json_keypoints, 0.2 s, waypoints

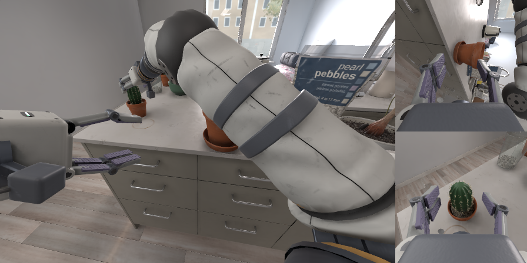R 727 -180 1061, 87 16 -47, 14 -99 -7, 85. L 331 -67 1064, 31 -85 -43, 16 -40 90, 65. Camera 90 -53 1217, 67 -49 -56, -59 -80 0
{"right": {"points": [622.9, -199.2, 1117.8, 719.6, -128.4, 1064.8, 734.2, -232.4, 1057.0]}, "left": {"points": [293.7, 35.0, 1115.4, 337.8, -83.8, 1102.6, 324.3, -49.8, 1025.4]}}

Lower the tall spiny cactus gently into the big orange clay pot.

{"right": {"points": [648.4, -192.7, 1102.6, 745.5, -121.9, 1050.4, 760.1, -225.9, 1042.7]}, "left": {"points": [293.9, 35.2, 1114.9, 337.7, -83.8, 1102.7, 324.4, -50.1, 1025.4]}}
